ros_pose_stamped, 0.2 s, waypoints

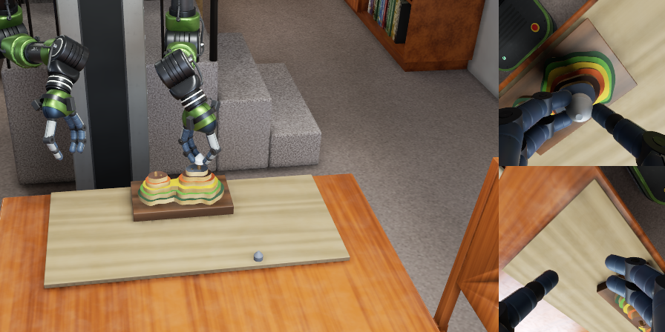R 420 -98 167, 28 10 -95, -79 59 -17, 47, tips 0 -32 145, 12 32 147, -12 32 147. L 458 223 147, -3 3 -100, 71 70 0, 17, tips 0 17 145, 12 -18 146, -12 -16 146. Camera 1977 28 1096, -83 17 -54, 18 98 4
right_pose: {position: {x: 0.4195, y: -0.0984, z: 0.1668}, orientation: {x: -0.451, y: 0.879, z: -0.020, w: 0.149}}
right_gripper: {position: 0.0472}
right_thumb: {thumb_x: 0.0000, thumb_y: -0.0325, thumb_z: 0.1452}
right_index: {index_x: 0.0115, index_y: 0.0317, index_z: 0.1470}
right_middle: {middle_x: -0.0115, middle_y: 0.0320, middle_z: 0.1465}
left_pose: {position: {x: 0.4585, y: 0.2232, z: 0.1469}, orientation: {x: -0.384, y: -0.923, z: -0.007, w: 0.019}}
left_gripper: {position: 0.0173}
left_thumb: {thumb_x: 0.0000, thumb_y: 0.0174, thumb_z: 0.1447}
left_index: {index_x: 0.0115, index_y: -0.0181, index_z: 0.1462}
left_middle: {middle_x: -0.0115, middle_y: -0.0158, middle_z: 0.1462}

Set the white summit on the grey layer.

right_pose: {position: {x: 0.4194, y: -0.0982, z: 0.1668}, orientation: {x: -0.451, y: 0.879, z: -0.020, w: 0.149}}
right_gripper: {position: 0.0470}
right_thumb: {thumb_x: 0.0000, thumb_y: -0.0326, thumb_z: 0.1452}
right_index: {index_x: 0.0115, index_y: 0.0319, index_z: 0.1469}
right_middle: {middle_x: -0.0115, middle_y: 0.0321, middle_z: 0.1464}
left_pose: {position: {x: 0.4576, y: 0.2209, z: 0.1453}, orientation: {x: -0.384, y: -0.923, z: -0.002, w: 0.024}}
left_gripper: {position: 0.0023}
left_thumb: {thumb_x: 0.0000, thumb_y: 0.0080, thumb_z: 0.1411}
left_index: {index_x: 0.0115, index_y: -0.0092, index_z: 0.1433}
left_middle: {middle_x: -0.0115, middle_y: -0.0092, middle_z: 0.1440}
